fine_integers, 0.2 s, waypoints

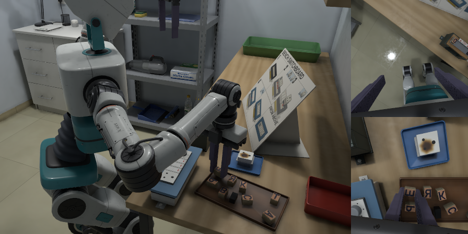R 332 -447 33, 0 0 -100, 43 -90 0, 27. L 367 69 340, 0 0 -100, 0 -100 0, 128. Base. Camera -47 -1021 595, 33 81 -49, 93 -38 1
33173,-44704,3335,30605,6939,47,2682,36693,6893,33952,31407,23,7,12800,0,0,0

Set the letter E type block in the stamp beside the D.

33286,-44426,7035,30544,7205,48,1874,36685,6910,33954,31405,23,9,12800,1,-2,0
